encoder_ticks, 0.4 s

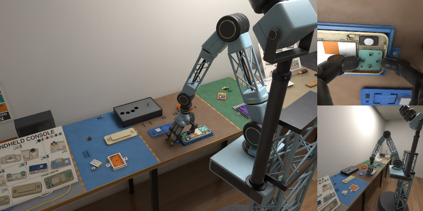R joints 4 23 15 136 -16 21 -52, 495 81 28, 1 1 -100, 22 98 1, 37, tips 0 -31 158, 30 101 174, 0 29 160, -30 100 174. Torso joints 487. Base. Camera -438 1036 1115, 65 -53 -55, -65 -76 -3
2088,2315,2223,3596,1869,2291,1453,37,0,-31,158,30,101,174,0,29,160,-30,100,174,487,0,0,2048

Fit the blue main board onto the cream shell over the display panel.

2090,2312,2225,3596,1870,2294,1452,41,0,-33,158,30,123,158,0,30,160,-30,123,159,487,0,0,2048
